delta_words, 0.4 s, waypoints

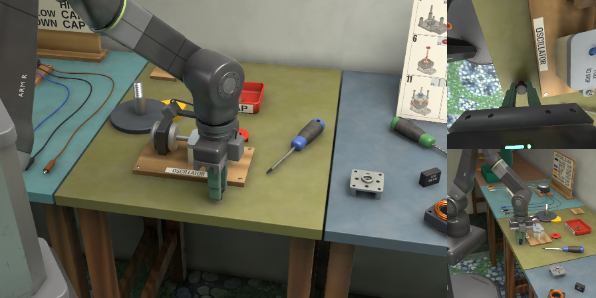R -18 677 878, 0 100 0, 33 0 95, 21. Base. Camera 700, -1 56 83, 100 1 0

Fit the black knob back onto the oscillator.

R left 2 up 35 away 10 tipaway 0 close 21 B500500500
